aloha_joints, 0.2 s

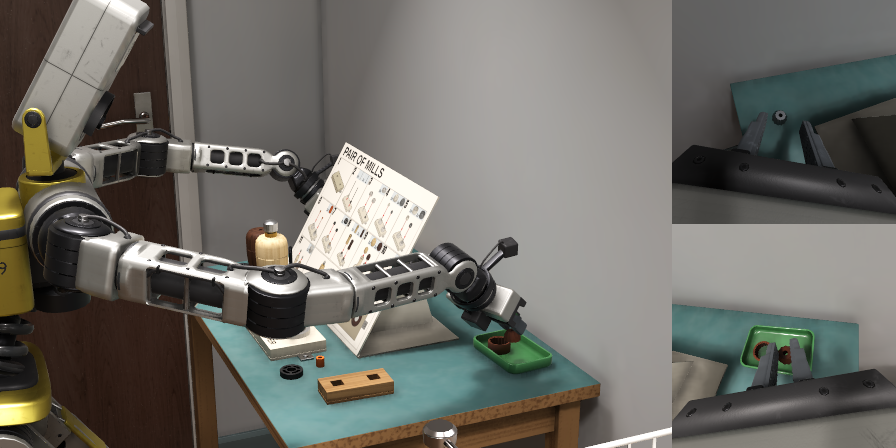R joints 78 39 -77 53 -89 42 -15, 716 -284 74, 68 30 -67, 40 -92 -1, 18. L joints 82 48 -92 58 -66 37 -33, 680 328 53, 65 -36 -67, -48 -88 0, 46. Torso joints 316. Base. Camera -79 -1690 773, 32 90 -31, 94 -34 -2
[1.437, 0.841, -1.611, 1.008, -1.149, 0.638, -0.572, 0.42, 1.361, 0.675, -1.338, 0.921, -1.552, 0.734, -0.270, 0.16, 0.316, 0.000, 0.000, 0.000]

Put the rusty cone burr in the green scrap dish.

[1.436, 0.841, -1.610, 1.008, -1.147, 0.638, -0.573, 0.42, 1.345, 0.663, -1.337, 0.903, -1.552, 0.711, -0.279, 0.08, 0.316, 0.000, 0.000, 0.000]
